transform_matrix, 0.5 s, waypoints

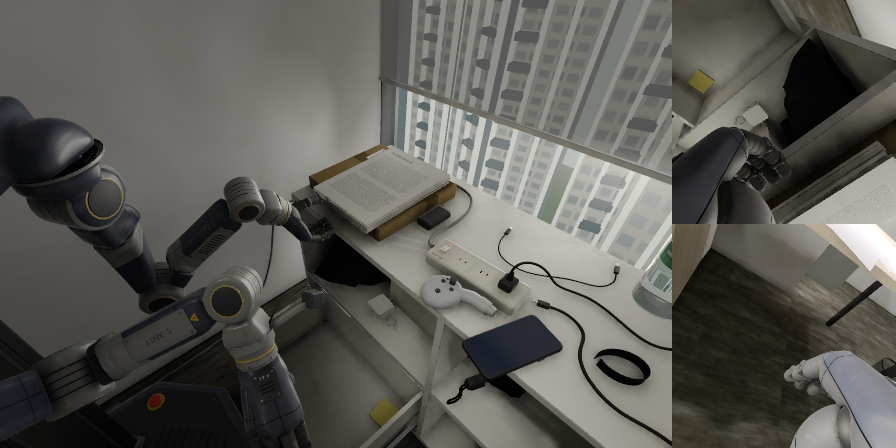R 426 14 680, 1 3 -100, 49 -87 -2, 96, tips 15 -12 123, 21 106 124, 4 106 125, -13 107 122, -28 104 102. L 411 477 728, 69 71 -15, 10 10 99, 47, tips 15 -17 124, 21 -79 125, 4 -80 125, -12 -80 122, -28 -82 109. Camera 562 -199 1287, -14 74 -66, 99 12 -7
right matrix: 0.872 0.489 0.007 0.426 0.489 -0.872 0.033 0.014 0.022 -0.025 -0.999 0.680; gripper: 0.096; thumb: 0.015 -0.012 0.123; index: 0.021 0.106 0.124; middle: 0.004 0.106 0.125; ring: -0.013 0.107 0.122; little: -0.028 0.104 0.102
left matrix: -0.715 0.102 0.691 0.411 0.699 0.105 0.708 0.477 0.000 0.989 -0.146 0.728; gripper: 0.047; thumb: 0.015 -0.017 0.124; index: 0.021 -0.079 0.125; middle: 0.004 -0.080 0.125; ring: -0.012 -0.080 0.122; little: -0.028 -0.082 0.109

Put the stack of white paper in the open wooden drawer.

right matrix: 0.872 0.489 0.008 0.427 0.489 -0.872 0.034 0.014 0.024 -0.025 -0.999 0.681
left matrix: -0.720 0.099 0.687 0.439 0.694 0.105 0.712 0.505 -0.002 0.989 -0.145 0.720; gripper: 0.044; thumb: 0.015 -0.019 0.124; index: 0.021 -0.075 0.125; middle: 0.004 -0.076 0.125; ring: -0.013 -0.077 0.122; little: -0.028 -0.078 0.109
